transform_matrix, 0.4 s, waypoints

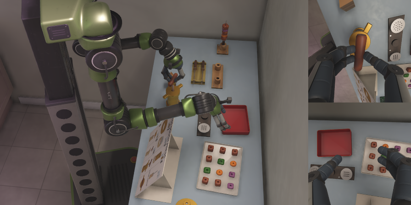R 552 -180 944, 49 -8 -87, -17 -99 0, 74, tips 0 -46 145, 12 45 147, -12 45 146. L 382 100 950, -1 0 -100, 82 -57 -1, 13, tips 0 15 144, 12 -15 146, -12 -15 146. Base. Camera 89 -1247 2409, 9 64 -76, 98 -18 -3
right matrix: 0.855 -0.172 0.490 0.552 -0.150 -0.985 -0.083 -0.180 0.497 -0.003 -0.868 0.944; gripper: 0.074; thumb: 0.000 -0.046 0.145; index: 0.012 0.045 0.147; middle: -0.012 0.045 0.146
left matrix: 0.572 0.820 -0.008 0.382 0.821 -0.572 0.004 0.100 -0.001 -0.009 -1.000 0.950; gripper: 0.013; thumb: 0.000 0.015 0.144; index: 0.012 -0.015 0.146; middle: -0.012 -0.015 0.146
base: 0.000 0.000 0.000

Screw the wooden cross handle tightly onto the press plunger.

right matrix: 0.854 -0.172 0.490 0.551 -0.150 -0.985 -0.083 -0.180 0.497 -0.003 -0.868 0.944
left matrix: 0.933 0.359 0.001 0.380 0.359 -0.933 0.006 0.099 0.003 -0.005 -1.000 0.942; gripper: 0.000; thumb: 0.000 -0.014 0.128; index: 0.012 0.009 0.135; middle: -0.012 0.009 0.135
